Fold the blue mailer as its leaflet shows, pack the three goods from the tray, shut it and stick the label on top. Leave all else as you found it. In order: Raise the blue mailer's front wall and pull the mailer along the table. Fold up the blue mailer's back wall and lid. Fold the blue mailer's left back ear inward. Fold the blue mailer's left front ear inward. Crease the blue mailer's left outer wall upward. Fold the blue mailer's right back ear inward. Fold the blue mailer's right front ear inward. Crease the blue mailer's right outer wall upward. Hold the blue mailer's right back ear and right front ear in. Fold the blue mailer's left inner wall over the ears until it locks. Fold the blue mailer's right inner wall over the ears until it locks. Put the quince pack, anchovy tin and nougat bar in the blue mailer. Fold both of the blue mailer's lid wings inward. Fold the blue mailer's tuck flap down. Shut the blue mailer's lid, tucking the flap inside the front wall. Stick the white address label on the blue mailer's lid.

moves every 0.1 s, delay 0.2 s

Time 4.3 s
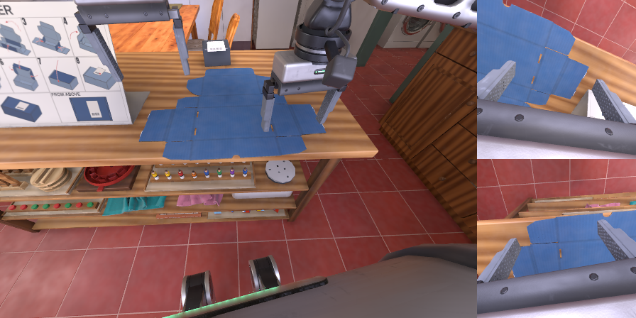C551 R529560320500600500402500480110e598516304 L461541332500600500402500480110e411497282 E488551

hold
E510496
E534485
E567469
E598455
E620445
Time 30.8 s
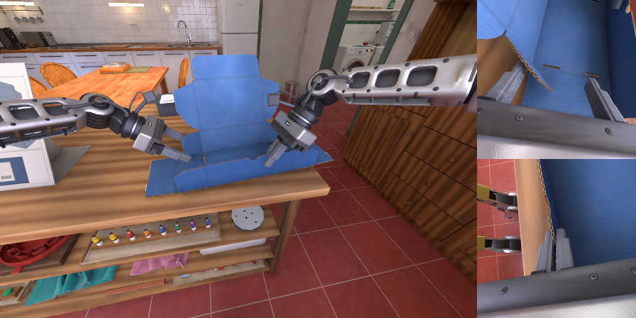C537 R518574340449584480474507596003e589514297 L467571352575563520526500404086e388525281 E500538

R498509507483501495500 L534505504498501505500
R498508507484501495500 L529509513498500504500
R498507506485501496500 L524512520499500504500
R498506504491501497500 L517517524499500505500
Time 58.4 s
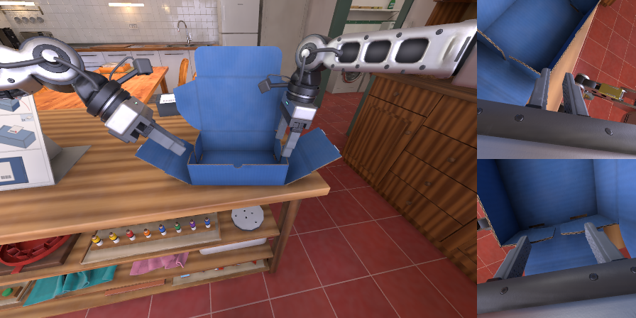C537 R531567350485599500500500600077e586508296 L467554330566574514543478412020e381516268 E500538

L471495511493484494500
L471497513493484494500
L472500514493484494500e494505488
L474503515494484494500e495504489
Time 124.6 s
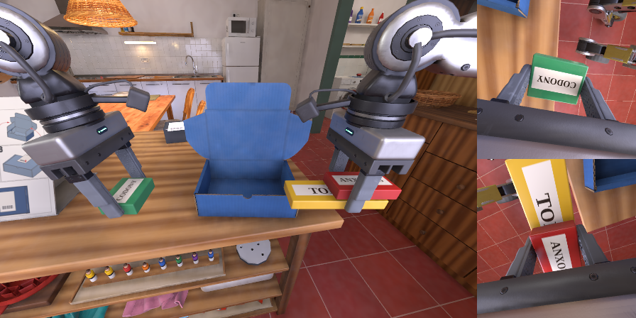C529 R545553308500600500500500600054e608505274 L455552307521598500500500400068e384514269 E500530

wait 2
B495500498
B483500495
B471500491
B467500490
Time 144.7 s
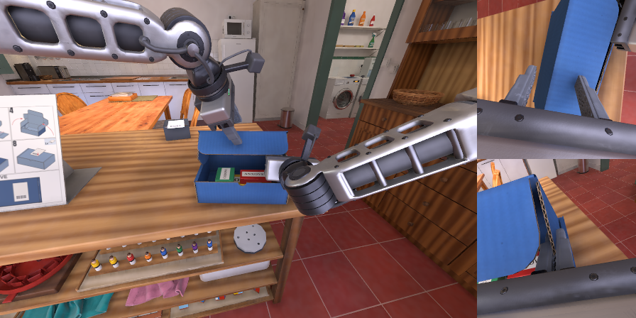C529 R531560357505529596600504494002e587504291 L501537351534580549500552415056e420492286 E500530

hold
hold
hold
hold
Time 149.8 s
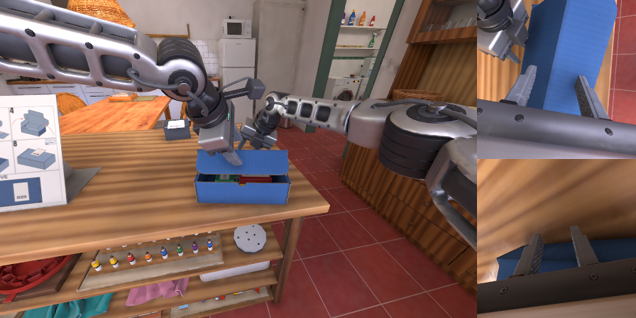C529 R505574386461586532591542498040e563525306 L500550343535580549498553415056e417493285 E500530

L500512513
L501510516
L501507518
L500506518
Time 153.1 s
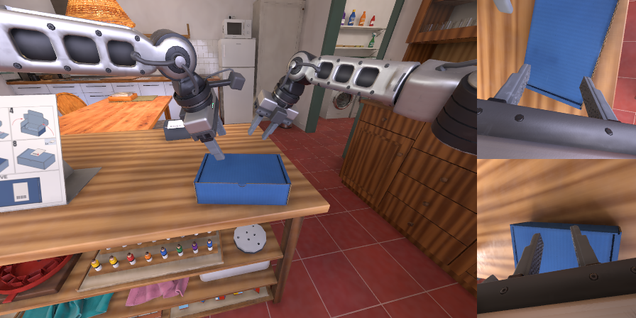C529 R516552377457586527589538524040e577514300 L488547353525586544501545411071e415495286 E500530

R516492489505482497500 L481495519517496505500
R515493488504483497500 L482496518517495506500
R515494488504483496500 L484498516517495506500
R516495488505483496500 L487500513517496505500e499500500
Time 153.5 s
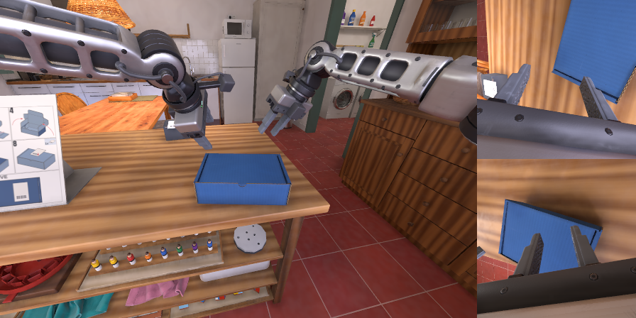C529 R523548372454586522581531550040e583514297 L479544362515574566501567425071e414492282 E500530

R516496489505483497500 L490501510517496505500e498507505
R515497489504482497500 L493502507516496505500e500507506
R514498489504482497500 L497501504510498503500
R514498490505483497500
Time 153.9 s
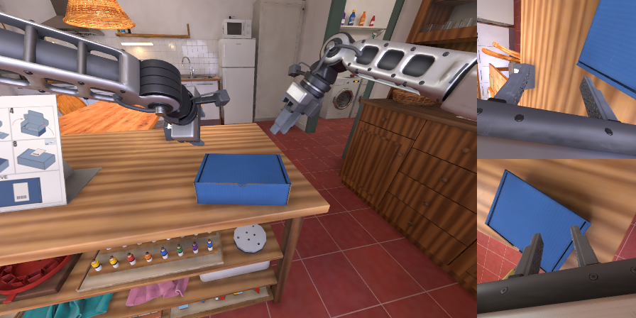C529 R530546367453587516566522571040e588514295 L474544367505555583500583445071e414493283 E500530

R513499491505483497500 L500500500
R512500491504482497500
R511501492504483497500
R509501493505483497500
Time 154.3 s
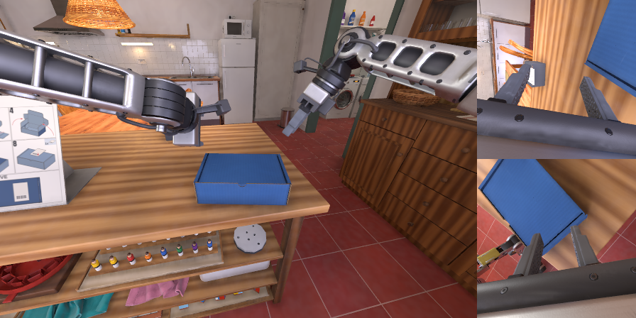C529 R536545363454588510546514588040e591515294 L473544368503550586499586450071e414493284 E500530

R507502494505482496500
R507503495505482496500
R505504497504483497500
R503504498504484497500
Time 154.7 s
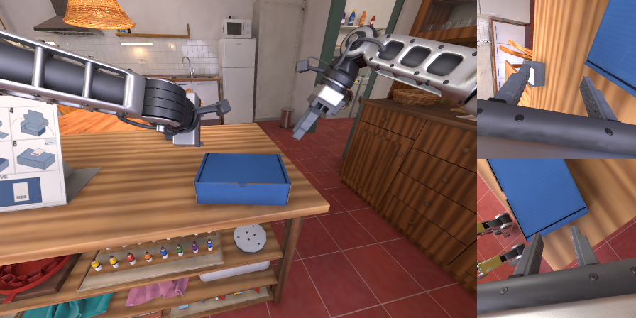C529 R540546360457590504521505598040e592516294 L473544368503550586499586450071e414493284 E500530

R501503499503490498500
hold
hold
hold
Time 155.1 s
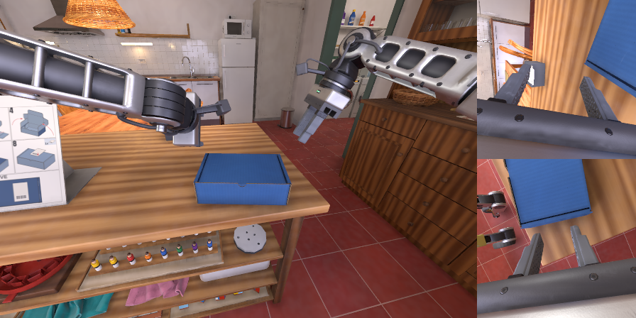C529 R541547359459591501503500600040e591516294 L473544368503550586499586450071e414493284 E500530

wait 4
L501500499
hold
L500500500
hold
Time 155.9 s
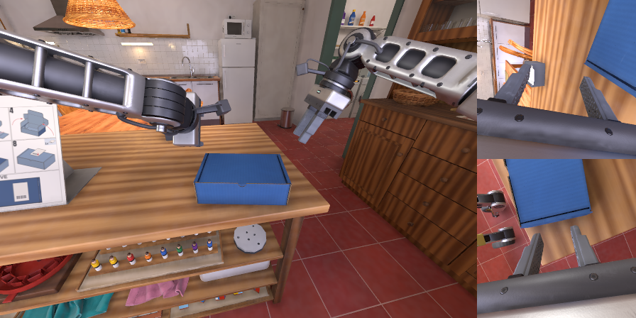C529 R541547359459591501503500600040e591516294 L473544367503550586499586450071e414493284 E500530

B505500497
B517500489
B532499479
R501502502 L501502502 B545499472
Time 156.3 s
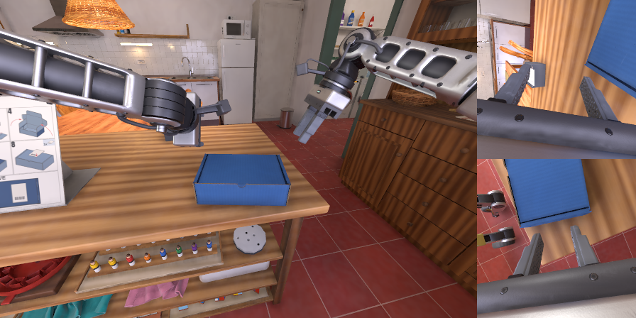C529 R541547359459591502503500600040e591516295 L473544368503550587499587450071e414493284 E500530

B550499469
B545499471
B533499478
B517500489
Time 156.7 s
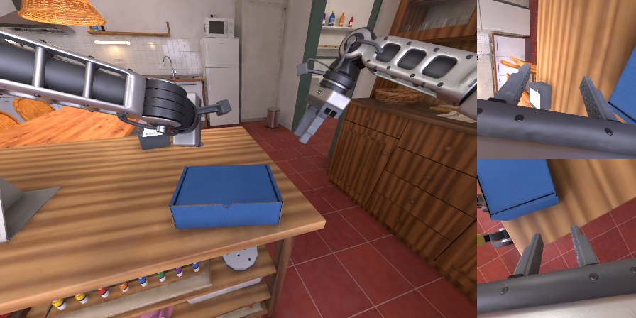C530 R541547359459591501503500600040e591516294 L473544367503551586499586449071e414493283 E500530

hold
hold
hold
hold
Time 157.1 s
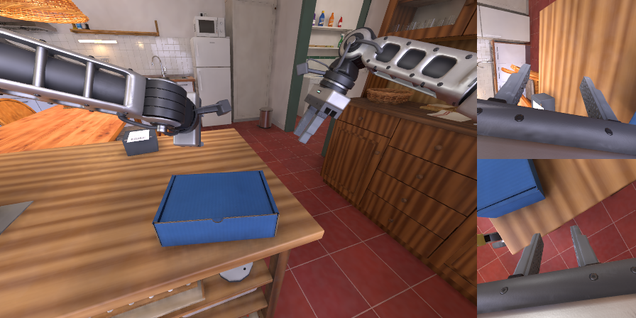C529 R541547359459591501503500600040e591516295 L473544368503550586499586450071e414493284 E500530

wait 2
E504501
E519505
E537510
E546513
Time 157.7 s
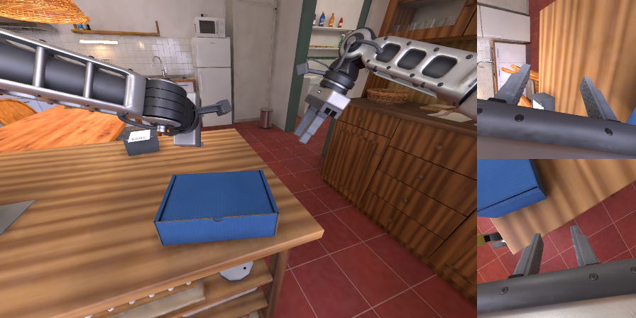C529 R542547359459591502504500600040e592516294 L475544368504550586498586450071e414493284 E500530

E536510
hold
hold
hold
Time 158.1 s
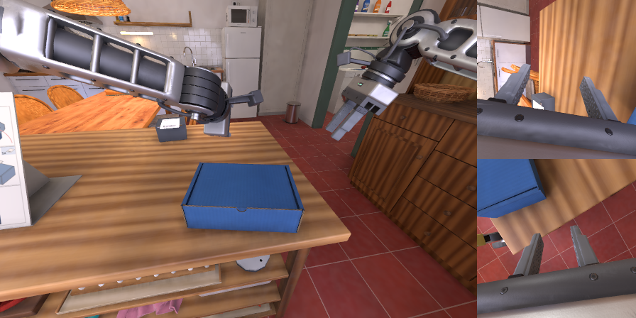C532 R563546350460591508520500598040e601515278 L498543370518550584490586451071e424492298 E510533

hold
hold
hold
L482500514500497500485e486513504
L464500528500495500500e476518504
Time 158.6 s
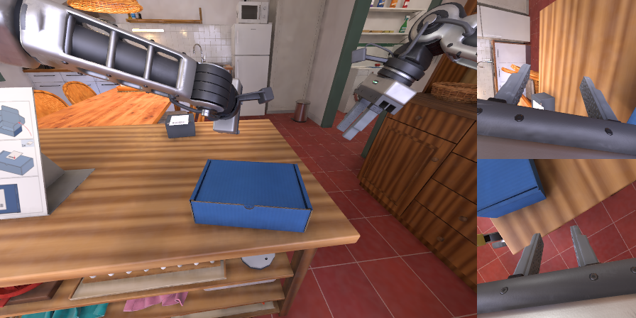C532 R565546349460591509522500598040e602515276 L500543370520550584489586451071e426492299 E511533

L455501534500493500500e475520503
L457501533500493500500e478520503
L457503533500493500500
L456504533500493500500
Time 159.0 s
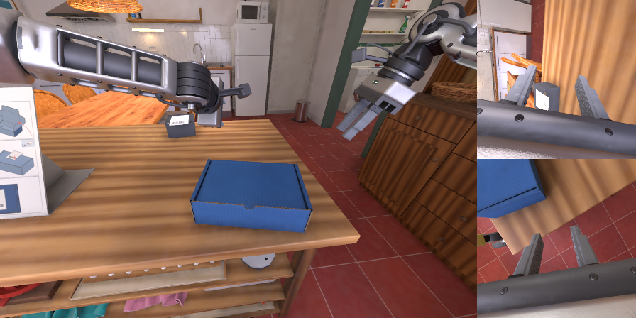C532 R565546349460591509522500598040e602515276 L483543383512551585494586450056e416501301 E511533

L456505532501493500500e487518502
L456507531500493500500e489519503
L456510531500492500500
L458511530501491500500
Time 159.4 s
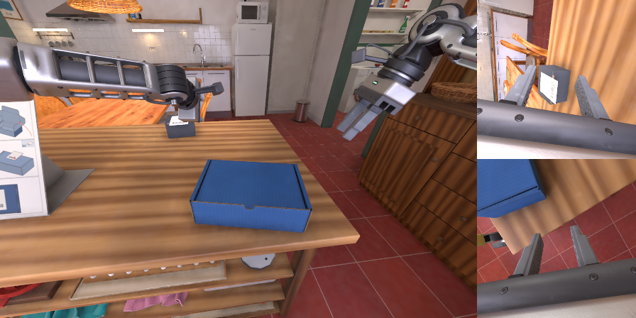C532 R565546349460591509522500598040e602515276 L464546398503551586499586449056e410508302 E511533

L459517529501490501500
L461522528500489501500
L469526525500488500500
L479526521500489500500
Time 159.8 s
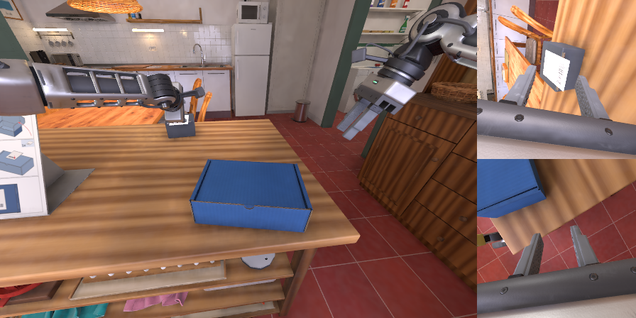C532 R565546349460591509522500598040e602515276 L446553411489550586506586450056e411514305 E511533

L491517512501494500500
L498505504501498500500
hold
hold
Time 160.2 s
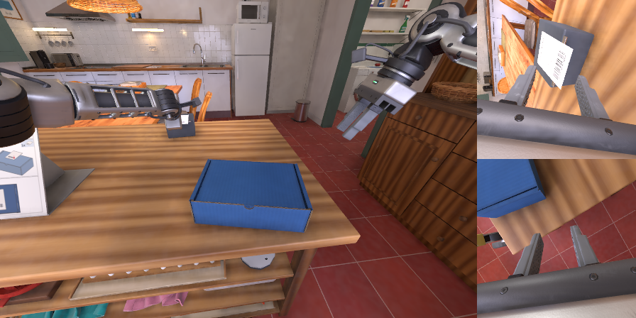C532 R565546349460591509522500598040e602515276 L440560417481550585511587452056e415519309 E511533

L498504506
L496508513
L496509515500499500500
L496507514
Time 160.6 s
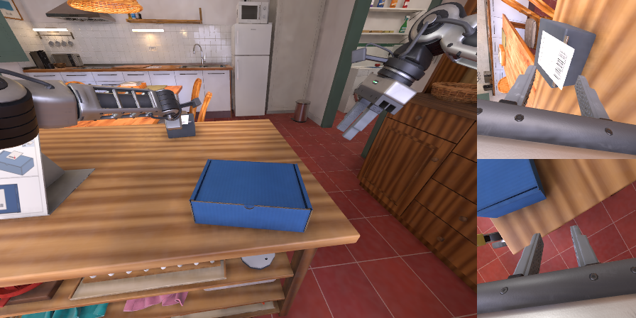C532 R565546349460591509522500598040e602515276 L439562419481550585511587451056e417520310 E511533

L496506513
L496507511
L498504506
hold
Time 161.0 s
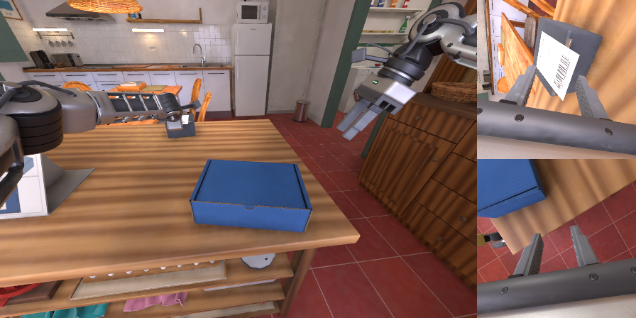C532 R565546349460591509522500598040e602515276 L437565425480550584512587452056e422524313 E511533

hold
L500500500500500500464
hold
hold
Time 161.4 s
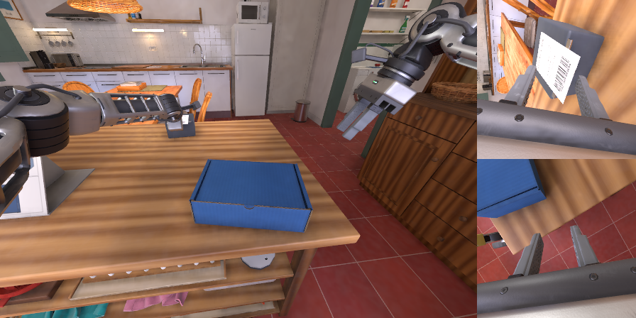C532 R565546349460591509522500598040e602515276 L437565425480550584512587452039e422524313 E511533

hold
L500500500500500500480
hold
hold
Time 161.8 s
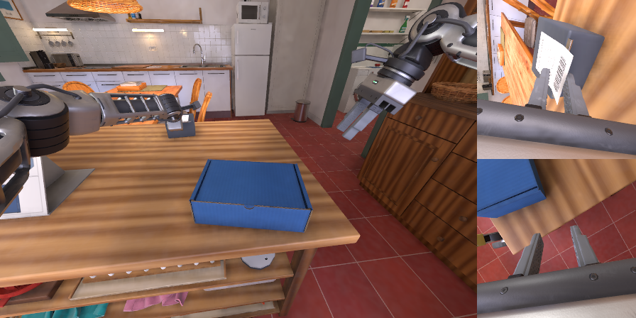C532 R565546349460591509522500598040e602515276 L437565425480550584512587452000e422524313 E511533

hold
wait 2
L500497500
L500483501
L499466503e505484499
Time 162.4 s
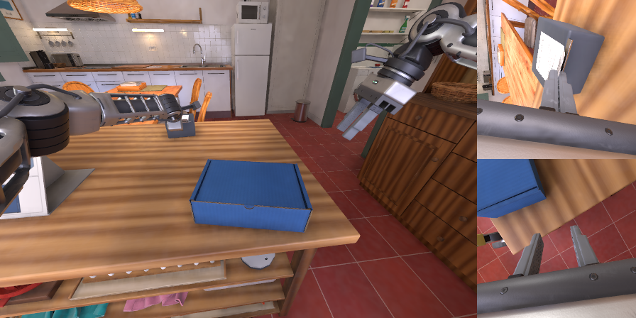C532 R565546349460591509522500598040e602515276 L437565425480550584511587452000e422524313 E511533

L499457502
L500456501
L500459499
L501462497
